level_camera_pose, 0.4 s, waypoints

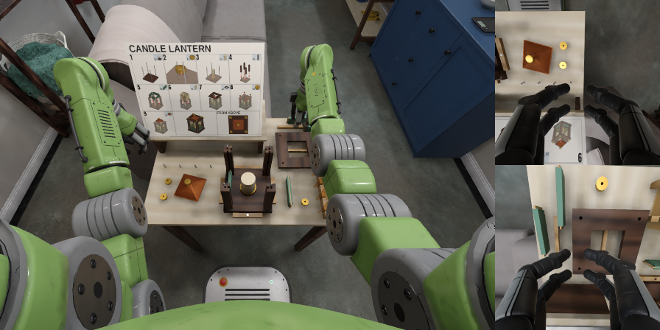R 198 644 569, 0 100 0, 5 0 -100, 18, tips 19 -17 147, 18 17 147, -18 17 146, -18 -17 146. L -350 562 391, 0 100 0, -100 0 3, 22, tips 18 19 146, 18 -19 147, -18 -19 147, -18 19 146. Base. Camera 1557, 0 87 50, 100 0 0
R549661392500600500505500400018t500500500i500500500m500500500r500500500 L413641348500600500400500503022t500500500i500500500m500500500r500500500 B500500500

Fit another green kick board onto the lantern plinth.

R550661392500600500505500400019r500499500 L413640348500600500400500503023r500499500 B567467499
